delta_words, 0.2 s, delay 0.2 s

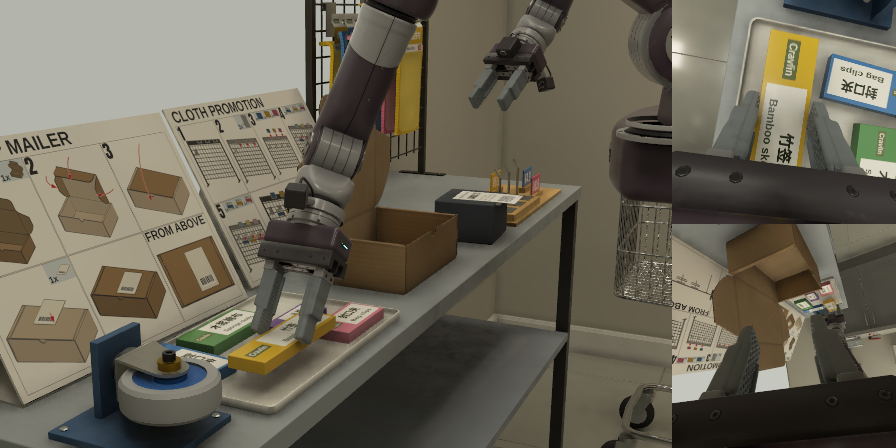R 270 157 1607, -53 64 -55, 72 -1 -70, 50. L -61 358 993, -26 83 -50, -89 -1 45, 47. Base. Camera 415, 0 23 97, 100 0 0

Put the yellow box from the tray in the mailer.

R right 1 away 1 L right 33 up 34 away 99 tipaway 0 close 6 B500500500
